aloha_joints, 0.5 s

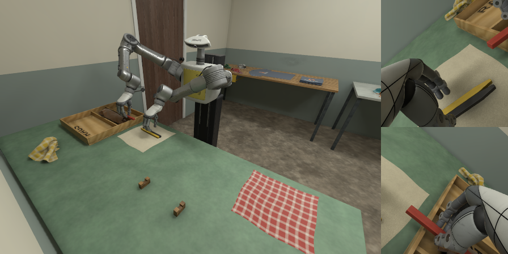R joints 118 60 -124 107 -107 39 -103, 626 -185 901, 0 0 -100, 100 7 0, 9, tips 16 35 135, 25 61 135, 6 60 135, -12 59 132. L joints 100 44 -105 125 49 -69 113, 594 18 872, 0 0 -100, -100 4 0, 37, tips 14 -24 134, 24 -77 136, 7 -77 135, -12 -78 131. Torso joints 604. Base. Camera 1196 766 1410, -70 -52 -50, -61 79 3
[1.748, 0.765, -1.830, 2.179, 0.861, -1.203, 1.978, 0.36, 0.014, -0.024, 0.134, 0.024, -0.077, 0.136, 0.007, -0.077, 0.135, -0.012, -0.078, 0.131, 2.053, 1.043, -2.157, 1.863, -1.864, 0.681, -1.799, 0.09, 0.016, 0.035, 0.135, 0.025, 0.061, 0.135, 0.006, 0.060, 0.135, -0.012, 0.059, 0.132, 0.604, 0.000, 0.000, 0.000]

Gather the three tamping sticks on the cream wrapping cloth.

[1.748, 0.947, -1.858, 2.285, 0.816, -1.127, 1.867, 0.35, 0.014, -0.025, 0.134, 0.024, -0.077, 0.136, 0.007, -0.077, 0.135, -0.012, -0.078, 0.131, 2.057, 0.920, -2.092, 1.877, -1.890, 0.760, -1.651, 0.00, 0.012, 0.054, 0.129, 0.023, 0.053, 0.132, 0.006, 0.052, 0.132, -0.011, 0.056, 0.131, 0.604, 0.000, 0.000, 0.000]
